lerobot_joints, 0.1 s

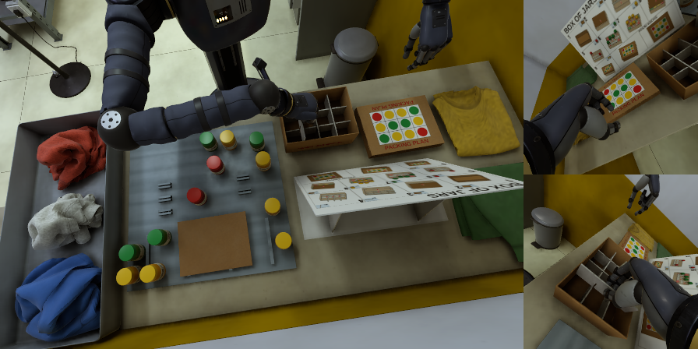R joints 87 29 -90 108 91 -50 0, 441 48 88, -6 5 -100, 20 98 4, 0, tips 16 42 123, 21 56 125, 4 54 122, -10 40 66, -22 39 59. L joints 76 88 -67 116 87 -62 10, 473 378 153, 0 0 -100, -94 33 0, 13, tips 15 -27 124, 15 -66 125, 7 -44 74, -10 -40 66, -22 -39 59. Torso joints 579. Base. Camera 729 -193 733, -27 8 -96, 47 88 -6
{"right_j1.pos": 86.8, "right_j2.pos": 29.1, "right_j3.pos": -90.3, "right_j4.pos": 108.0, "right_j5.pos": 90.7, "right_j6.pos": -49.8, "right_j7.pos": 0.1, "right_grip.pos": 0, "right_thumb_x.pos": 15.9, "right_thumb_y.pos": 41.8, "right_thumb_z.pos": 123.3, "right_index_x.pos": 21.4, "right_index_y.pos": 56.1, "right_index_z.pos": 124.6, "right_middle_x.pos": 3.7, "right_middle_y.pos": 53.5, "right_middle_z.pos": 122.0, "right_ring_x.pos": -9.9, "right_ring_y.pos": 39.9, "right_ring_z.pos": 65.8, "right_little_x.pos": -21.7, "right_little_y.pos": 39.2, "right_little_z.pos": 59.2, "left_j1.pos": 76.5, "left_j2.pos": 88.1, "left_j3.pos": -67.1, "left_j4.pos": 116.4, "left_j5.pos": 87.4, "left_j6.pos": -62.3, "left_j7.pos": 10.5, "left_grip.pos": 13, "left_thumb_x.pos": 14.8, "left_thumb_y.pos": -27.2, "left_thumb_z.pos": 124.3, "left_index_x.pos": 15.1, "left_index_y.pos": -65.9, "left_index_z.pos": 125.4, "left_middle_x.pos": 6.7, "left_middle_y.pos": -44.0, "left_middle_z.pos": 73.7, "left_ring_x.pos": -9.9, "left_ring_y.pos": -40.5, "left_ring_z.pos": 65.9, "left_little_x.pos": -21.7, "left_little_y.pos": -39.3, "left_little_z.pos": 59.1, "t1.pos": 579.2, "forward.pos": 0.0, "left.pos": 0.0, "turn_left.pos": 0.0}

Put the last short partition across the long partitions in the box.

{"right_j1.pos": 85.6, "right_j2.pos": 28.9, "right_j3.pos": -91.0, "right_j4.pos": 107.8, "right_j5.pos": 89.3, "right_j6.pos": -48.9, "right_j7.pos": 0.0, "right_grip.pos": 0, "right_thumb_x.pos": 16.5, "right_thumb_y.pos": 55.8, "right_thumb_z.pos": 117.7, "right_index_x.pos": 20.8, "right_index_y.pos": 51.0, "right_index_z.pos": 123.0, "right_middle_x.pos": 4.2, "right_middle_y.pos": 49.0, "right_middle_z.pos": 119.7, "right_ring_x.pos": -9.9, "right_ring_y.pos": 39.9, "right_ring_z.pos": 65.9, "right_little_x.pos": -21.5, "right_little_y.pos": 39.4, "right_little_z.pos": 59.1, "left_j1.pos": 76.5, "left_j2.pos": 88.1, "left_j3.pos": -67.1, "left_j4.pos": 116.3, "left_j5.pos": 87.4, "left_j6.pos": -62.3, "left_j7.pos": 10.5, "left_grip.pos": 13, "left_thumb_x.pos": 14.9, "left_thumb_y.pos": -26.9, "left_thumb_z.pos": 124.4, "left_index_x.pos": 14.6, "left_index_y.pos": -66.3, "left_index_z.pos": 125.1, "left_middle_x.pos": 6.6, "left_middle_y.pos": -43.9, "left_middle_z.pos": 73.7, "left_ring_x.pos": -9.9, "left_ring_y.pos": -40.5, "left_ring_z.pos": 65.4, "left_little_x.pos": -21.5, "left_little_y.pos": -39.4, "left_little_z.pos": 59.2, "t1.pos": 579.3, "forward.pos": 0.0, "left.pos": 0.0, "turn_left.pos": 0.0}
